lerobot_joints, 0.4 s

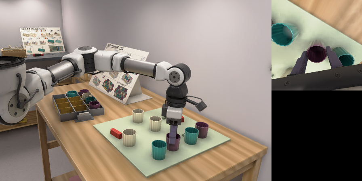R joints -37 98 90 102 83 88 -17, 732 -124 55, 0 0 -100, -74 -68 0, 48. Torso joints 578. Base. Camera 218 -647 467, 53 79 -32, 84 -55 3
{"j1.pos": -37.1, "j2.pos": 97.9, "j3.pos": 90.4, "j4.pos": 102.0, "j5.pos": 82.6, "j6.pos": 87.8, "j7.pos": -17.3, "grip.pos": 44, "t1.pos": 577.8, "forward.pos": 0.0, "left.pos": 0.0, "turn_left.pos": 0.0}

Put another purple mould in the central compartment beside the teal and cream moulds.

{"j1.pos": -38.1, "j2.pos": 102.1, "j3.pos": 85.4, "j4.pos": 100.9, "j5.pos": 77.5, "j6.pos": 92.0, "j7.pos": -16.0, "grip.pos": 39, "t1.pos": 577.8, "forward.pos": 0.0, "left.pos": 0.0, "turn_left.pos": 0.0}
